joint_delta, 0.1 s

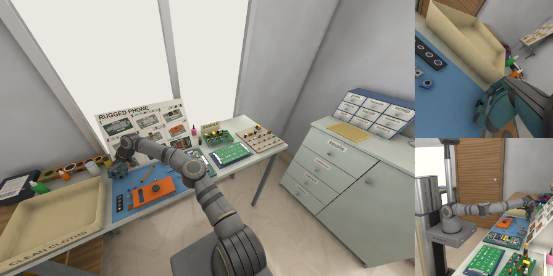R joints 3 82 91 45 -60 69 -44, 568 311 857, 0 -1 -100, 11 99 -1, 3, tips 15 27 90, 16 49 92, 6 36 58. Torso joints 448. Base. Camera 16 120 1431, 69 -35 -63, -46 -89 0

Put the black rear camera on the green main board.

R571486508578510503511497t501503499i500497499m500500500 B500500500
